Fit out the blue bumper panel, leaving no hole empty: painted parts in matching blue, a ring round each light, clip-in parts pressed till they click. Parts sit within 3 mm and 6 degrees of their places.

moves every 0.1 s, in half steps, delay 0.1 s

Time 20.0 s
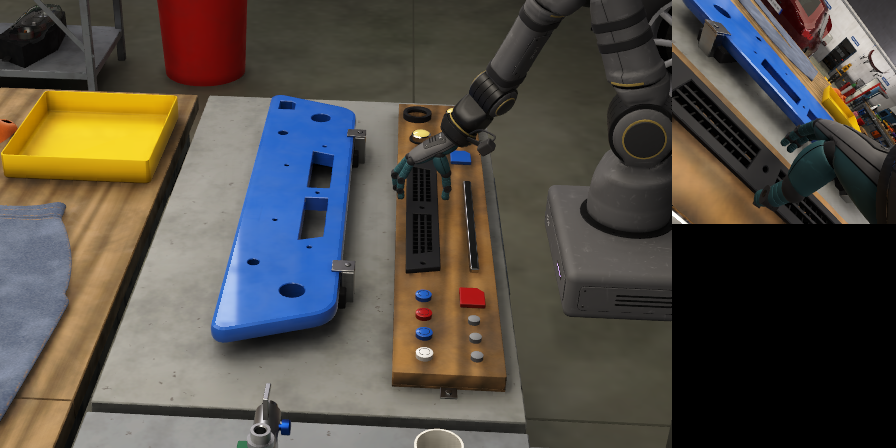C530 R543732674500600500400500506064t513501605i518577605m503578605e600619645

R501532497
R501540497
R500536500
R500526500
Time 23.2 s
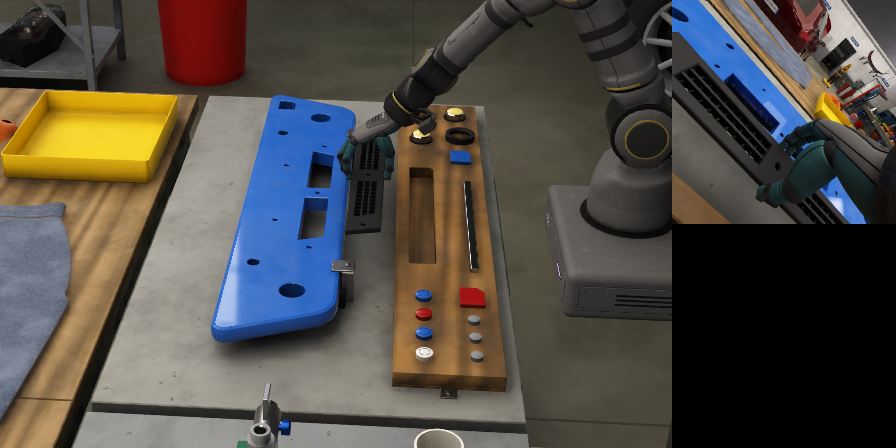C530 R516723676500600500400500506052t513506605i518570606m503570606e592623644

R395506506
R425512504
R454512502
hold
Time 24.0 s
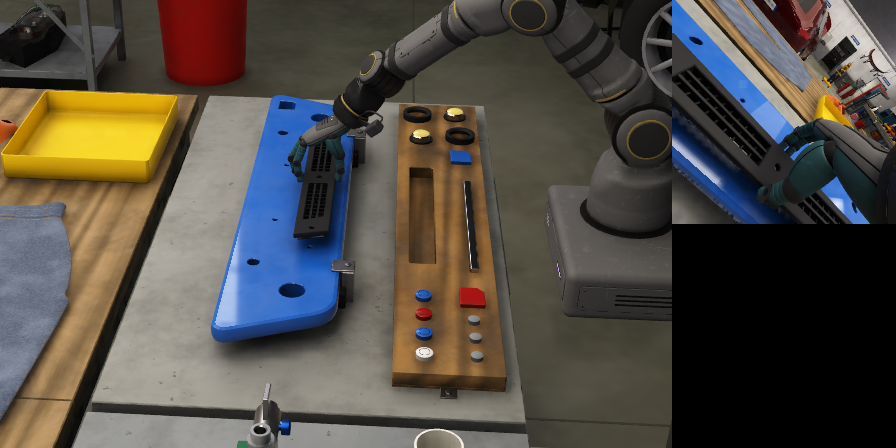C530 R498725676500600500400500506052t512505605i518569606m503570606e577633643

R497502499503500501500t501510500i500494499m500496499
R494504497504500500500
R494508497
R496512497
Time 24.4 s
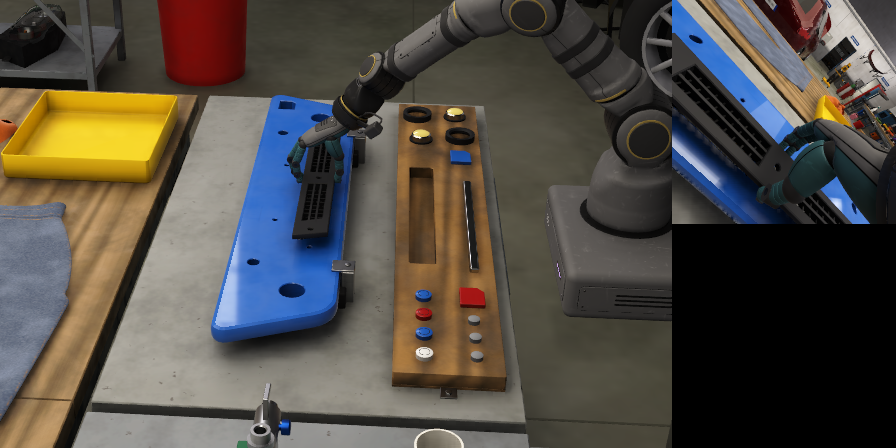C530 R497726676500600501400500506052t512505605i518569605m503570605e577633643

R500516500
R500518500
R501520502
R500520500
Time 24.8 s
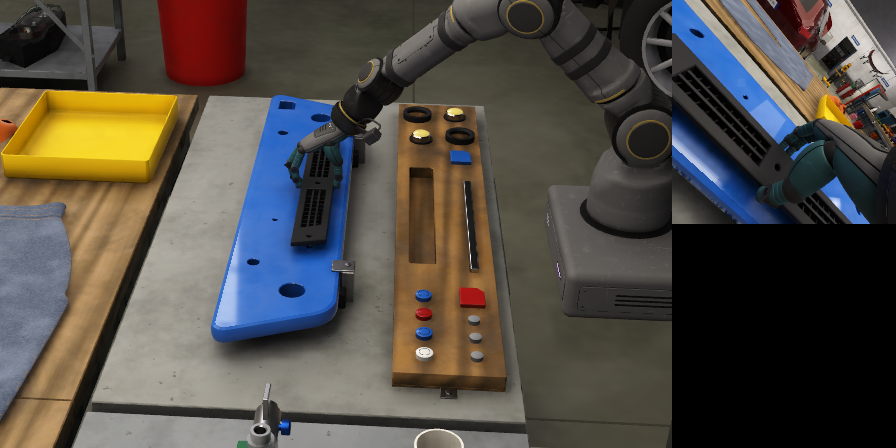C530 R497728676500600502400500506052t512505605i518569605m503569605e576634643

R500516500
hold
hold
hold
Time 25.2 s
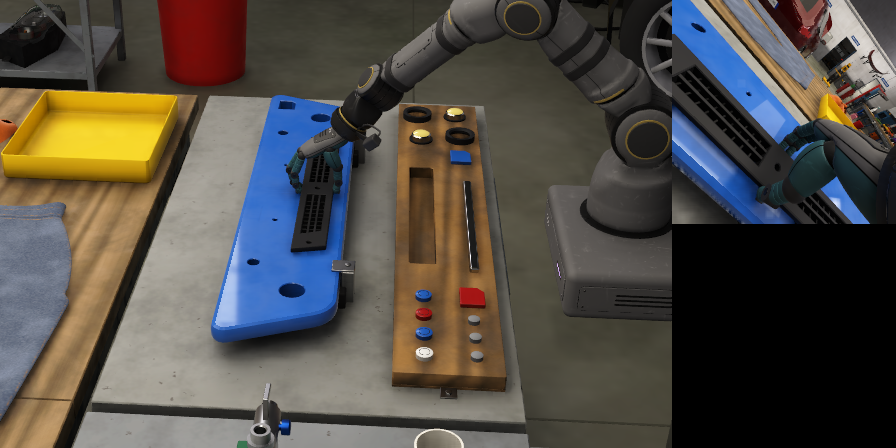C530 R497730676500600502400500506052t512505605i518569605m503569605e575635644

Rt501508500i499496500m500497500
R500500500t500503500i500499500m500499500
R500498500t500499500i500501500m500501500
R500494500t500499500i500501500
R500486500t500498500i500502500m500502500
R502476504t500498500i500502500m500503500
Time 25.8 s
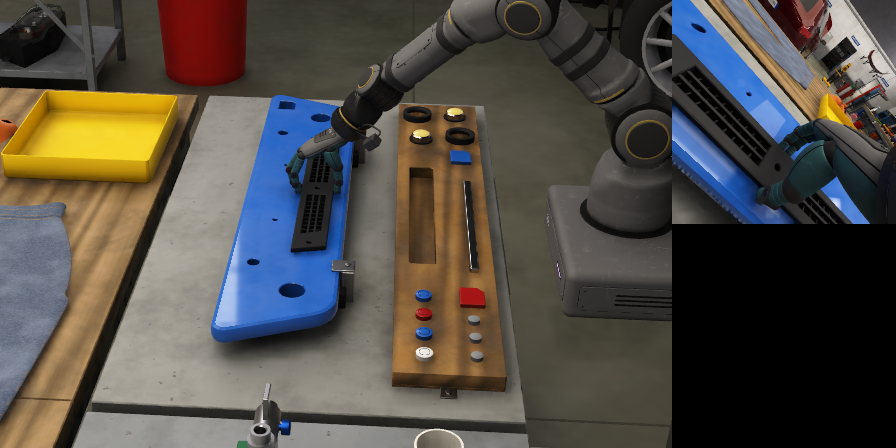C530 R497730676500600502400500506054t512503605i518570605m503571605e575635644

R513466520t500497500i500504500m500504500
R529462541500502500500t500499500i500505500m500505500
R549468571500506500500t500501500e524480515
R569482597500512500500t500501500
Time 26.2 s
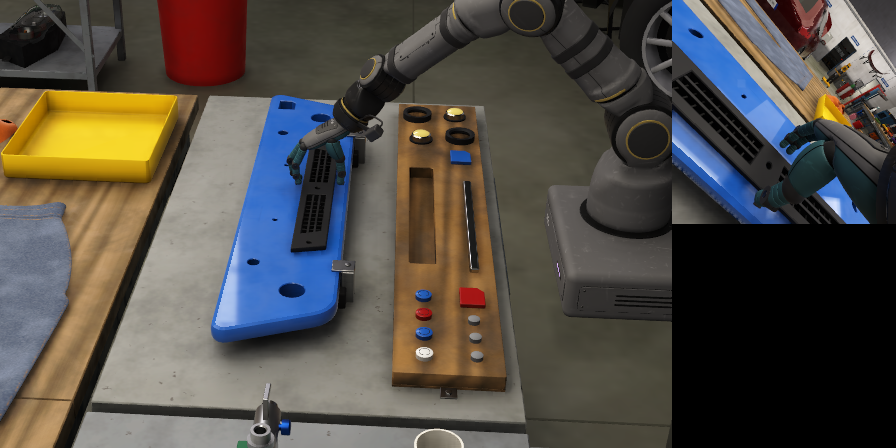C530 R498726678500600502400500506061t512501605i518574605m503575605e577633644

R581492613500516500500
R587498621500518500500
R587500621498520501500
R587500621497520499500
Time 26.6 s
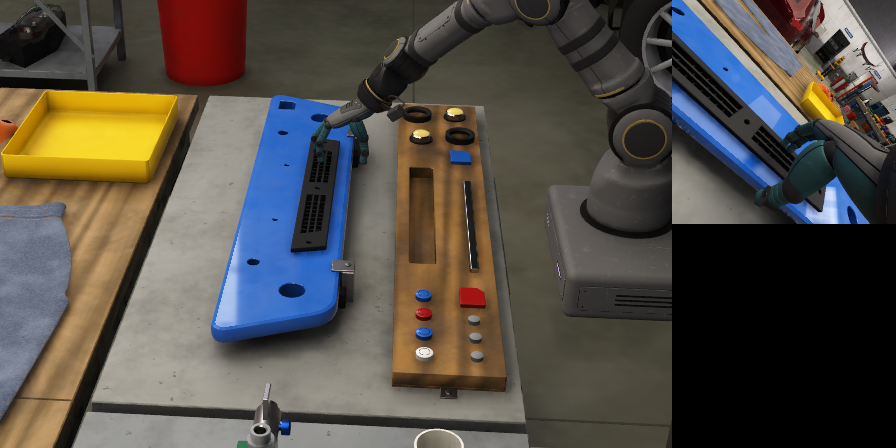C530 R508724692500600502401500512062t512502605i518576605m503577605e581630649

R588500623499520498500
R588500623499520498500
R588500623500520500500
R587500621498520501500e506518549
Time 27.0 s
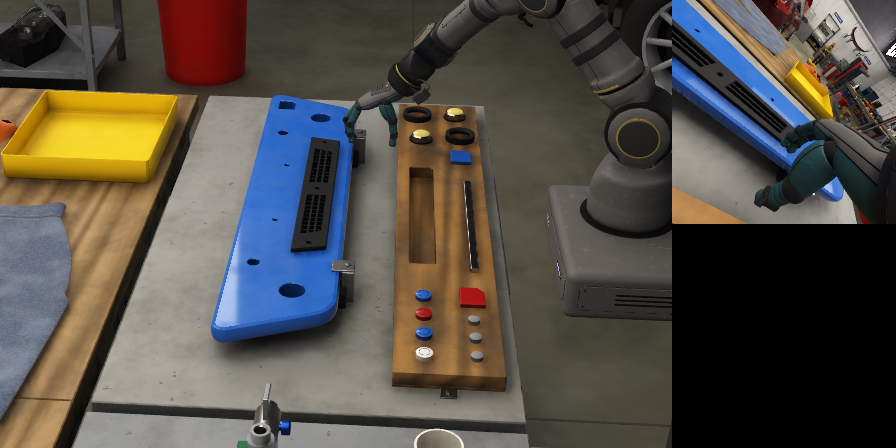C530 R523724713500600501403500524062t512502605i518576605m503577605e584631657

R587502621500520500500e503524553
R586506620500518500500e502530555
R581514609500516500500
R569524595500512500500
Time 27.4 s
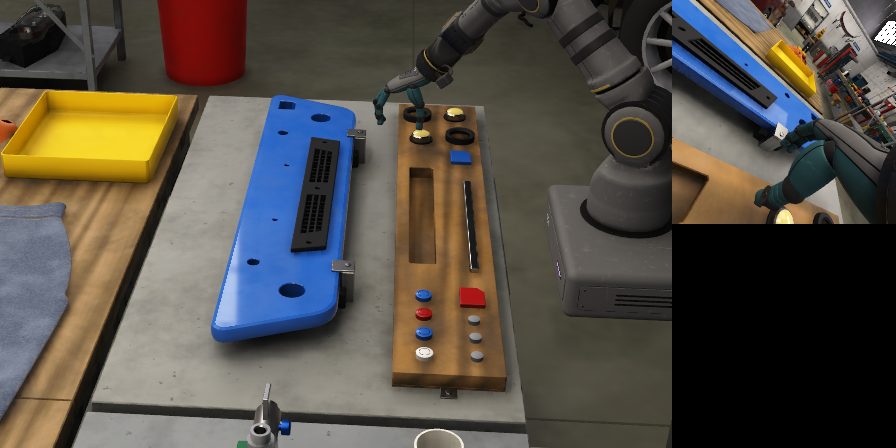C530 R537724732500600500406500534062t512502605i518576605m503577605e585634665

R550532569
R530536543
R516528521
hold
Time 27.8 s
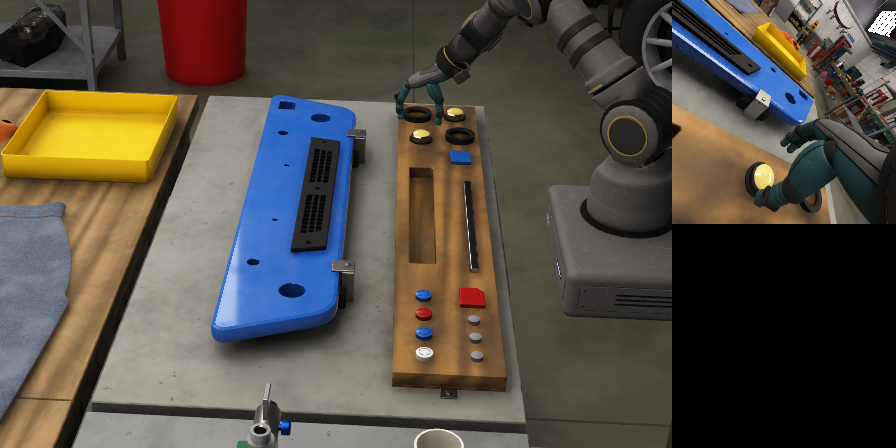C530 R546728745500600500408500539062t512502605i518576605m503577605e585640673

hold
hold
hold
R497508499t500505500i500495500m500495500
R497516499
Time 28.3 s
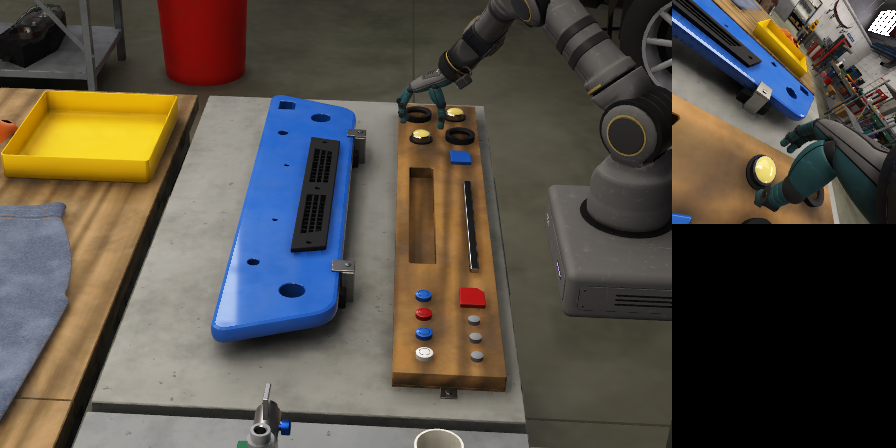C530 R547731746500600500408500539062t512502605i518576605m503577605e585641674

R497530499t500505500i500495500m500495500
R499538498t500501500i500499500m500499500
R499536498t501513499i500492499m500496499
R499526498t500501500i500499500m500498500
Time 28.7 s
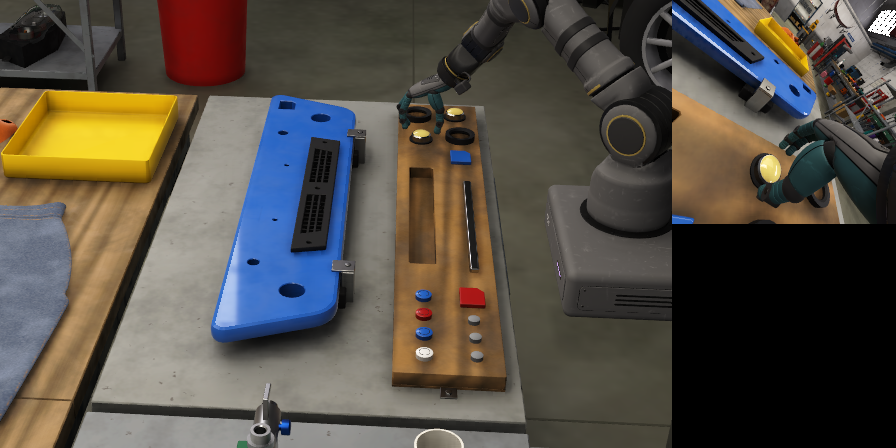C530 R547734746500600500408500539052t513507605i518571605m503571605e585642676

Rt501511499i500493500m500495500
Rt500496500i500502500m500500501
Rm500501500
Ri500504500
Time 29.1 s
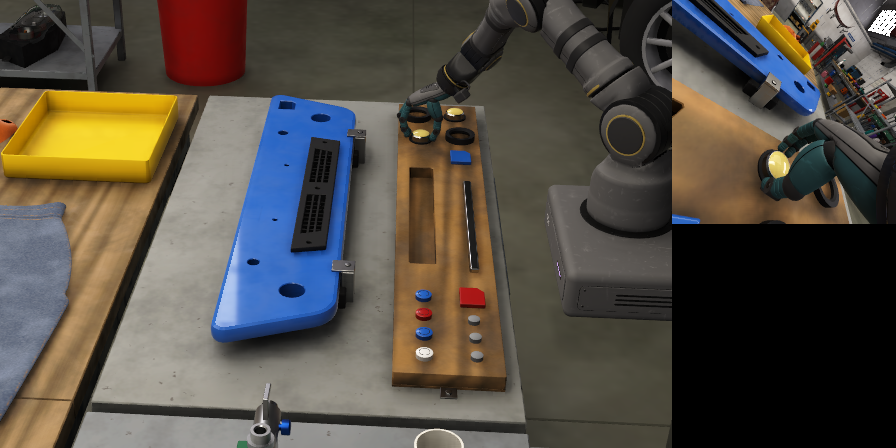C530 R547737746500600500408500539040t513514604i518566605m503568605e584644677

hold
Rt500499500
Rt500506500i500495500m500495500
hold
Ri500495500m500495500
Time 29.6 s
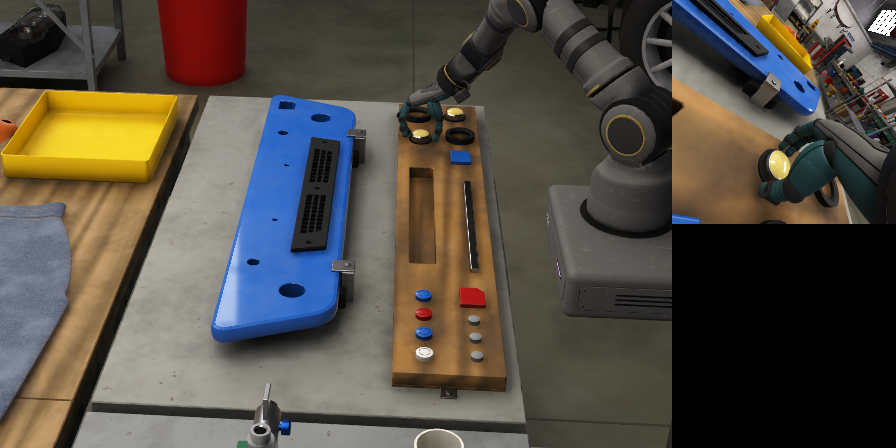C530 R547738746500600500408500539046t513510604i518568605m503569605e584644677

Rt500504500i500495500m500495500
Rt500504500i500495500m500495500
Ri500495500m500495500
R500500500t500502500i500499500m500499500
